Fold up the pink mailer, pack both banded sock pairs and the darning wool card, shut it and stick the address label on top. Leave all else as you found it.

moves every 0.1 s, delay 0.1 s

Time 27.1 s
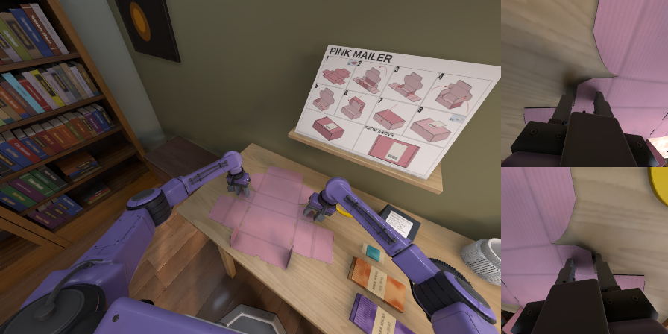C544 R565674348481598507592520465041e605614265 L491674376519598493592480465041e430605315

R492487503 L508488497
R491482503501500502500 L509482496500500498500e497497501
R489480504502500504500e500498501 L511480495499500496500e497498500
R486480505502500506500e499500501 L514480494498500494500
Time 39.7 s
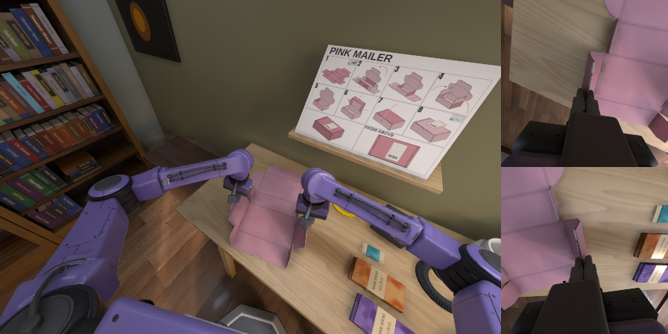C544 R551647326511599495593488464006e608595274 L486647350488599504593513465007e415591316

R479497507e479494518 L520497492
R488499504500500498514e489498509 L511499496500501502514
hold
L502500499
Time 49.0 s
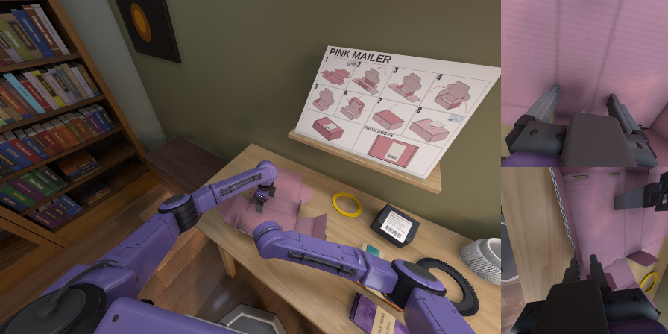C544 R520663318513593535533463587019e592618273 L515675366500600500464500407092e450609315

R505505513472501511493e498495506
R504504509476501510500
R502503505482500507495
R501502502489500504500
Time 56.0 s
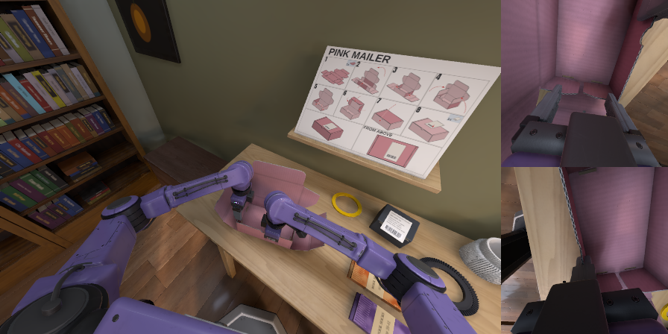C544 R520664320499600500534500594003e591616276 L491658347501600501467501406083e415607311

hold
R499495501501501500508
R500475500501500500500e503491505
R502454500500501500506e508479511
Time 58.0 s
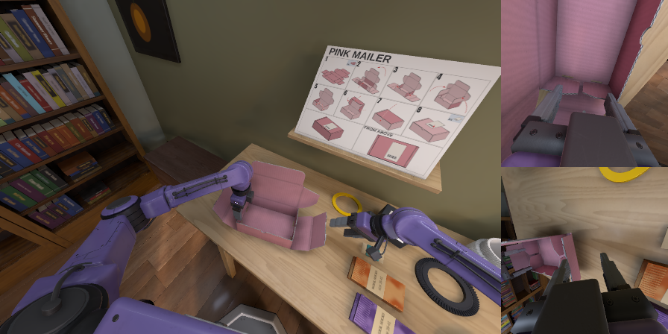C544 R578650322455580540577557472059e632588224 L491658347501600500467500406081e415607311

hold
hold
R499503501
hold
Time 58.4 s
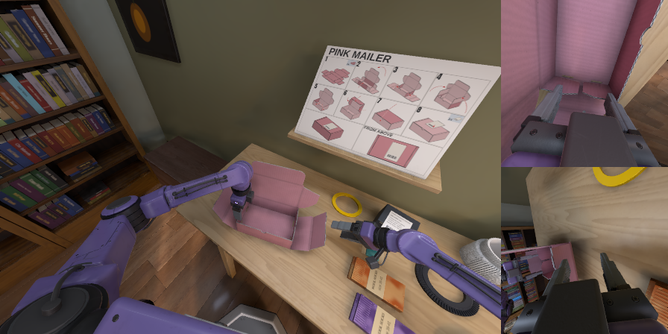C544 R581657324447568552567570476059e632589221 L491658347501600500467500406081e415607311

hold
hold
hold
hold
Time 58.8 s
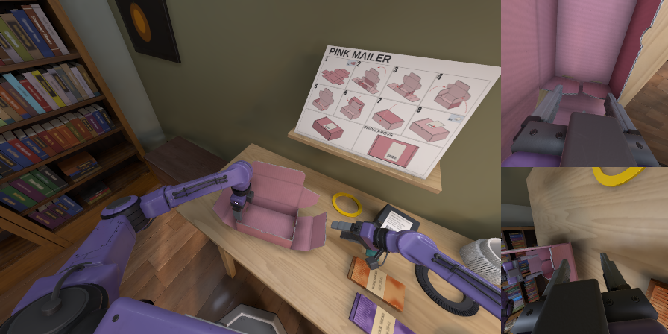C544 R581657324447568552567570476059e632589221 L491658347501600500467500406081e415607311

R498501502
hold
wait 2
R498500502
R491500504501501500500
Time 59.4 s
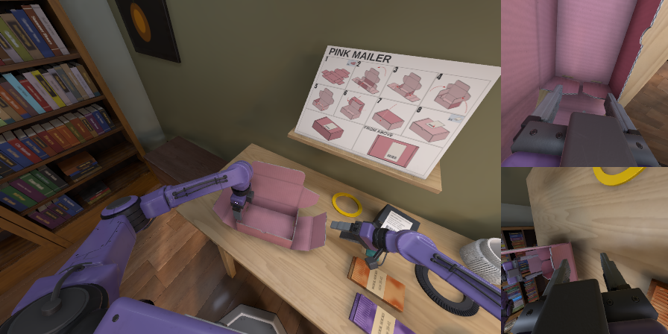C544 R581657324447568552567570476059e632589222 L491658347501600500467500406081e415607311

R483501507
R476501510502502501500
R472501511503502501503
R470503512503503501500
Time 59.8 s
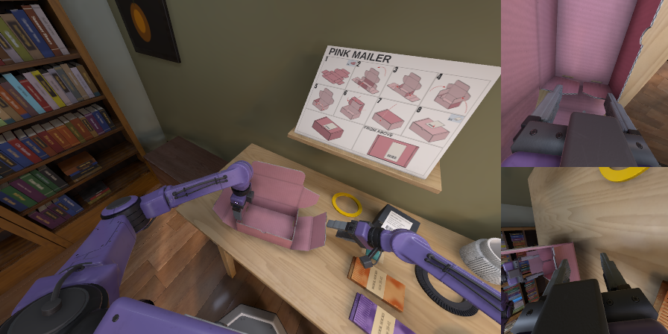C544 R577657326448567553566571476059e632591223 L491658347501600500467500406081e415607311

R468504512503503500504
R466507513504503502500
R465508513504503503500
R465507513504504503500
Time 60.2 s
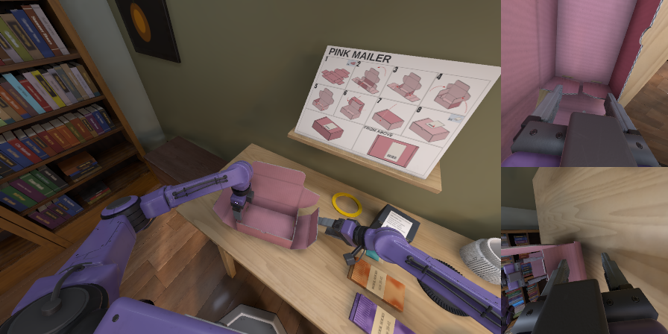C544 R567658329449564557565572477063e630596227 L491658347501600500467500406081e415607311

R467505512504504501500
R470502511503504499500
R473501510502503496495
R475499509500503492500
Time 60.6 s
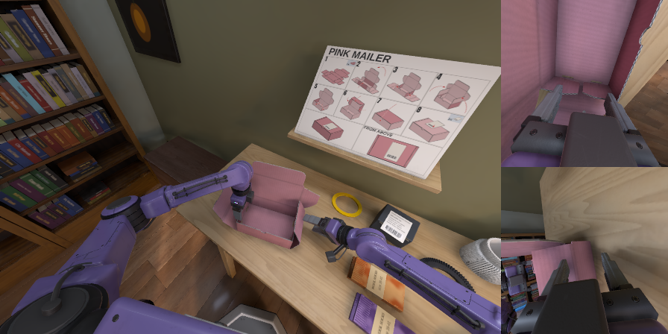C544 R556659333450560562562575478063e628602232 L491658347501600500467500406081e415607311

R477497509499503488500
R477496509497503483500
R475495510496503479503
R474496510495503476500e473526538
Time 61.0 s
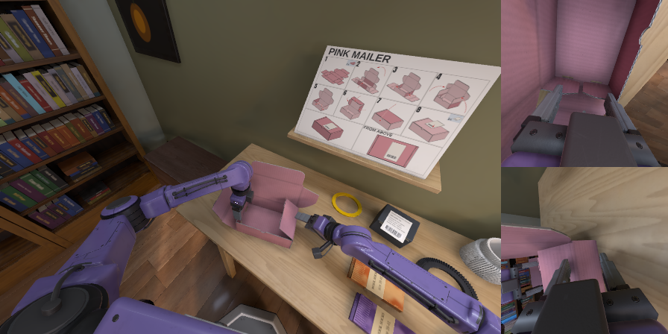C544 R549658335459565564569568475057e624609237 L490658347500600500467500406081e414607311

R506502499501499506500e506493491 L499501502500500500500
hold
hold
hold
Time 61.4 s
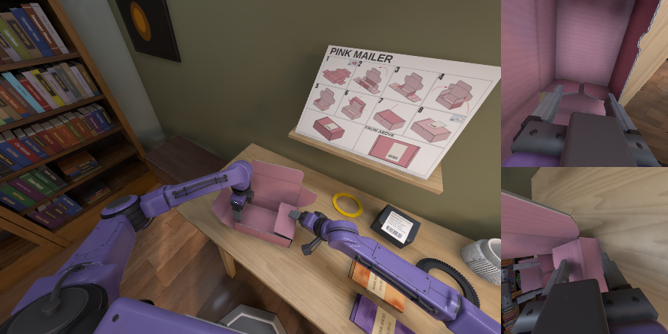C544 R547658336464569562574562473061e623611239 L491658347500600500467500406081e416606310

hold
hold
hold
hold
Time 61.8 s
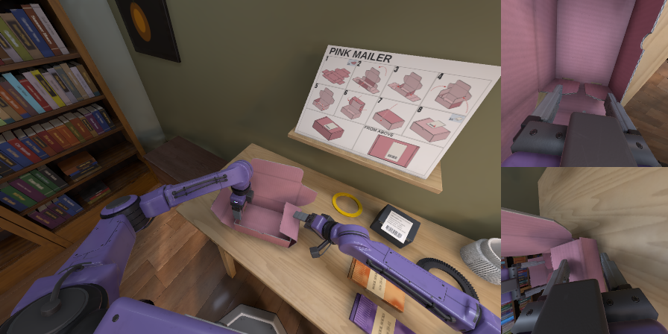C544 R549658335458565563569568475060e624608236 L491657347500600500467500406081e415606311

L500503501500500500507
L496501501500499500500
L493502502499498500500
L493504502
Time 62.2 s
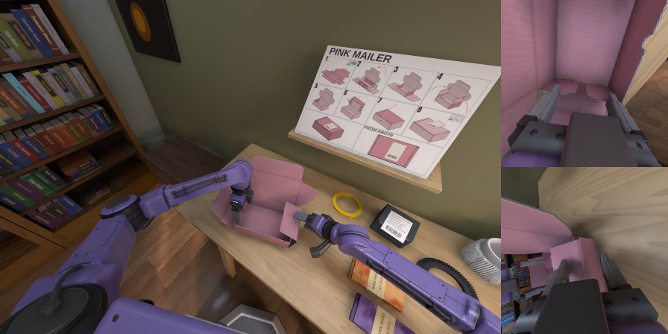C544 R549658335458565564569568475061e624608236 L490657347500600500467500406089e415606311

L496508501500499500493
L498510501
L499511500
hold
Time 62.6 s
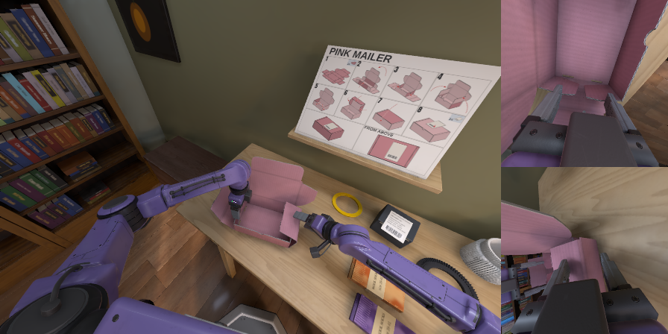C544 R549658335458565564569568475061e624608236 L489657347500600500468500405081e414606310

R501503502
hold
hold
L499511500499500500492
hold
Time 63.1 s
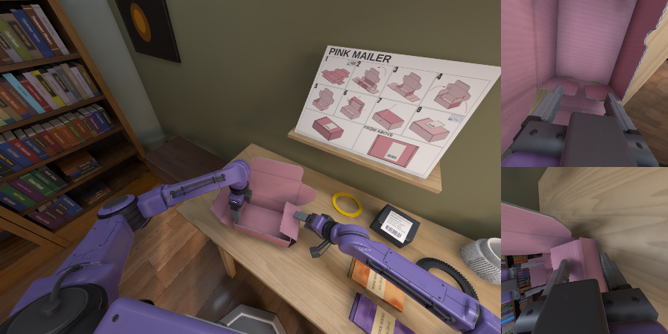C544 R549658335458565564569568475061e624608237 L489657348500600500468500405081e414606311

hold
hold
L499510501500500500492
hold
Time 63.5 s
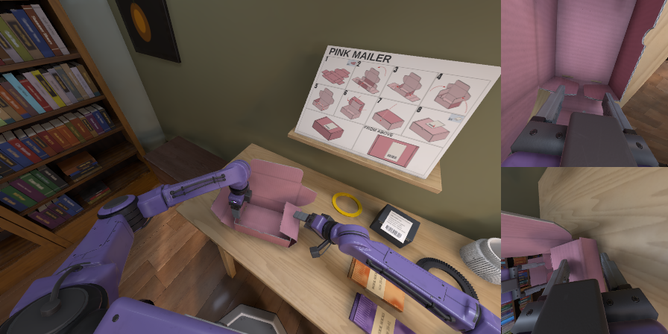C544 R549658335458565564569568475061e624608237 L489658347500600500468500405065e414606311

hold
hold
hold
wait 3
R499503504500499500497
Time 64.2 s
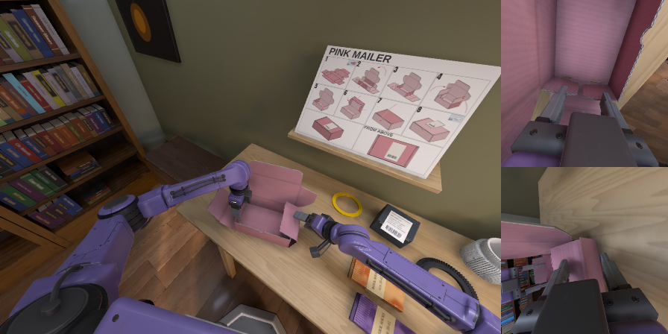C544 R549658335458565564569568475061e624608237 L489658347500600500468500405064e414606311

R496503507500498499500
R490502508498498492500
R484500509497500484500
R480500509495502478500
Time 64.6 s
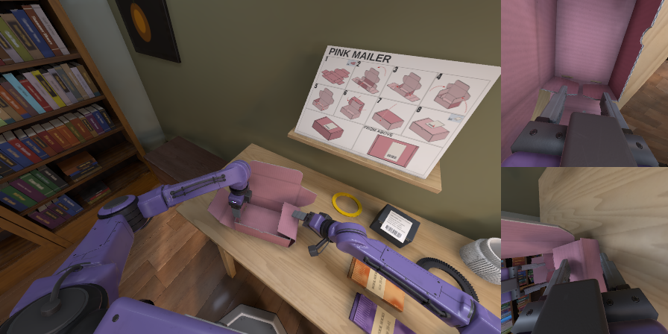C544 R547658337459566563572566477058e623609238 L489658348500600500468500405064e414606311

R479500509495502473500
R483507508493502468503e465520546
R487515506492502464500e459520547
R493520504492501467500e462517539
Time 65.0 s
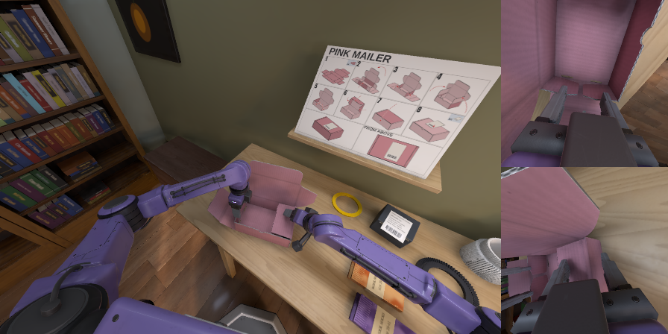C544 R541658339482579559587541472061e616614250 L489658347500600500468500405064e414606311

R499521502493500473500
R504521501495500481500
R506521500496500488490
R507519499497500490500
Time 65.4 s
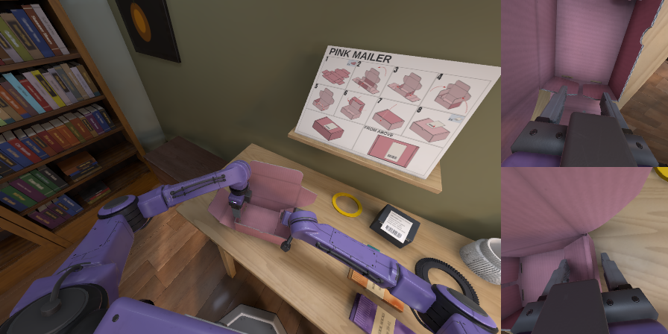C544 R541664339506584554594513470061e606619260 L489658347500600500468500405064e414606311

R507517499496500490491
R506513499497500492500
R505509499498500495491
R505505499
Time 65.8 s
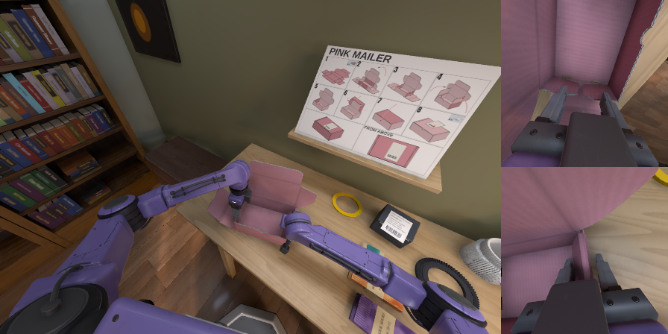C544 R543669338514585551595503469034e603620262 L489658347500600500468500405064e414606311

R507503499499500499490
R508503499
R500501502500500500500 L501501501500500500500
hold
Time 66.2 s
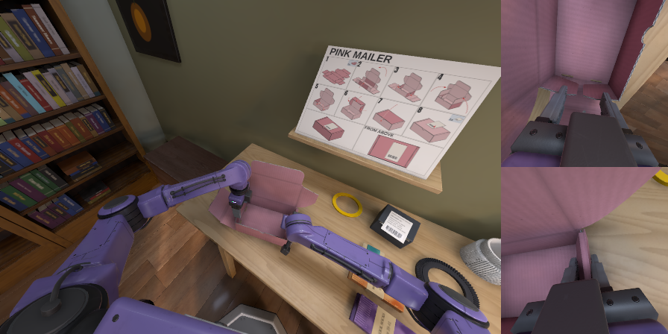C544 R543669338514585552595503470026e604620262 L489658347501600500468500405064e414606311

hold
hold
hold
R499501500499501497500 L500505501
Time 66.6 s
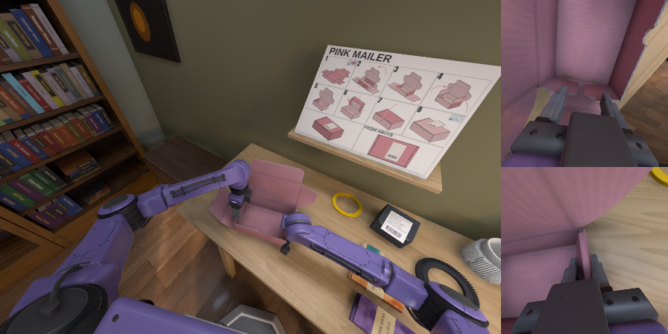C544 R543669338514585552595503470026e604619261 L489657347500600500468500405065e414605310

R500501499498502496500 L500508501500501500494
L500509501
R500502500499502497495 L500509501500501500493
L500509501
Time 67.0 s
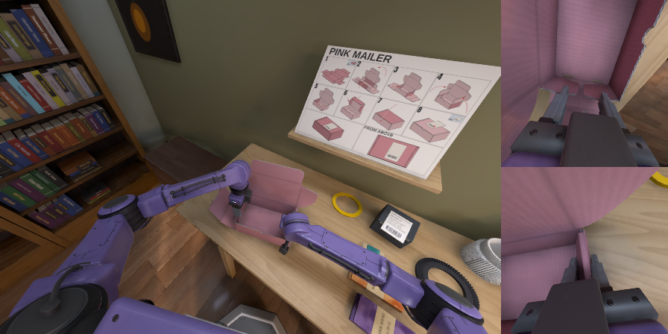C544 R543669338517585551595501468026e603620263 L489658347500600500468500405052e414605311

R502503500499501498490 L500509502
L500509502500500500500
R503504500498501497490
R503504500498500497490
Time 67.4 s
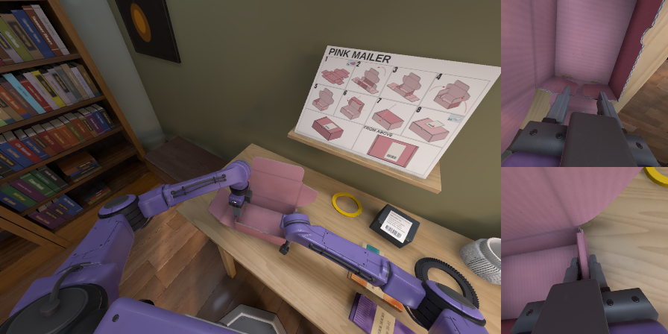C544 R543669338516584551595502468019e603620263 L489658348500600499467499405052e414605311

R503503500498500498491
R502503500499500498491
R501504500499500498492
hold
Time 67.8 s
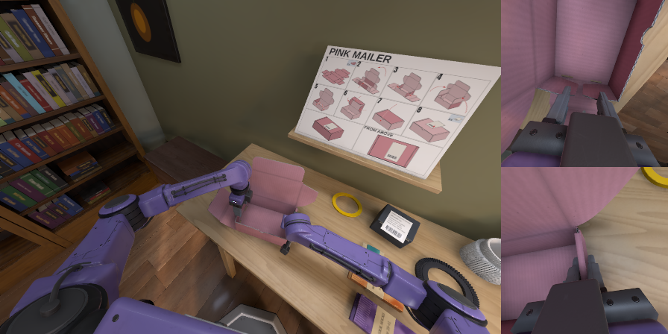C544 R544669338517585551594501467014e604620262 L489658348500600499467499405052e414605311

hold
R500504501
hold
hold
L498502502500501500500
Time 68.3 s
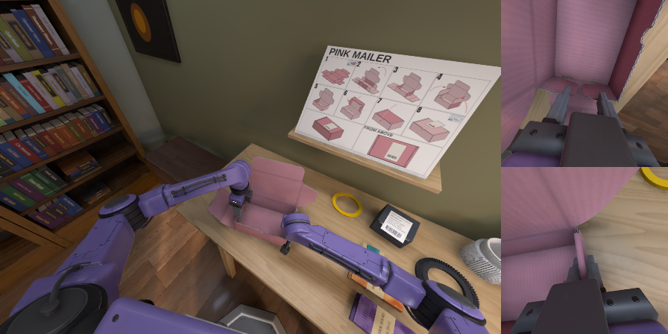C544 R544669338518585550594500467013e603620263 L489658348500600500467499405052e414605311

L497496502
L497494502
L498494502500501500540
L501496503500501500540e501501500
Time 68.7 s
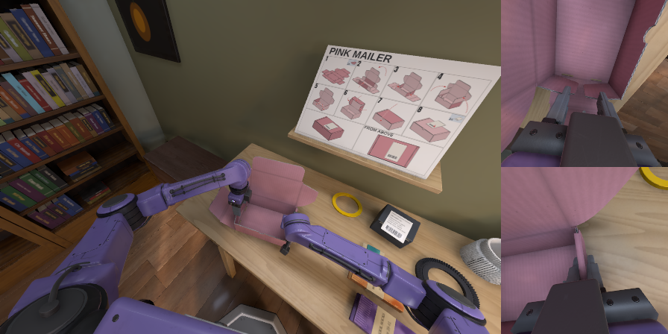C544 R544669337518585550594499467013e603619262 L489657347500600499467499406052e414605311

L502499505500501500534
L502503505
L501507504
L501509502
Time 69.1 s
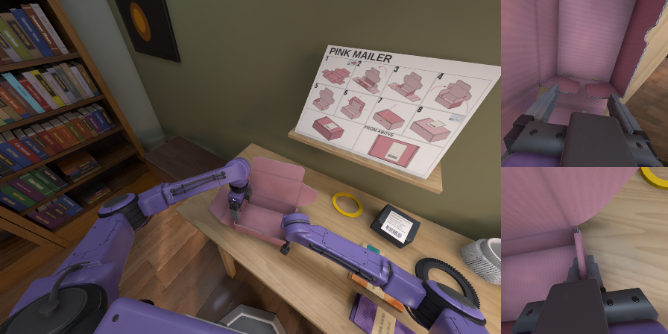C544 R544669337518585550594499467013e603619262 L489656348500600500466499406094e414605311

L500510501
hold
hold
hold
L500509500499500500492
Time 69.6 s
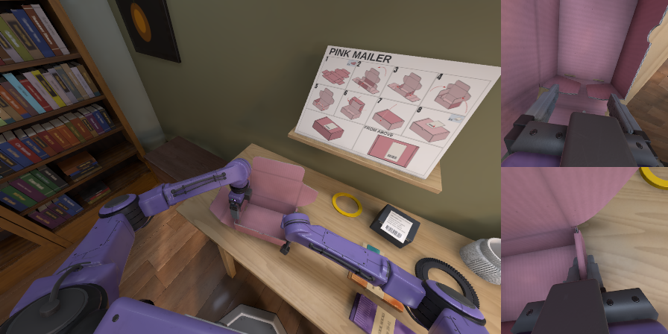C544 R544669338518585550594499467013e603620263 L489657349500600500466500406094e414605311

L500510501499499500482
hold
L500509502
hold
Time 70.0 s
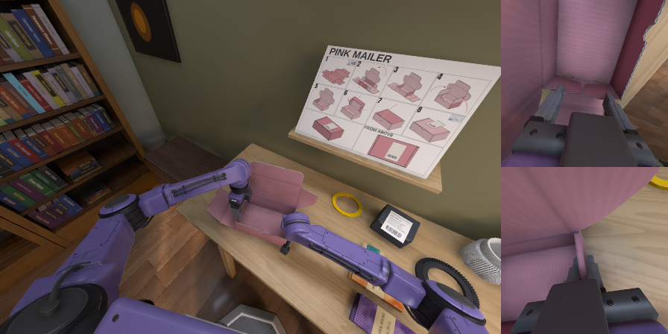C544 R544669338518585550594499467013e603620263 L489658349500600500466500406076e415605311

hold
hold
R499509501499500500505
R498515500499501500500
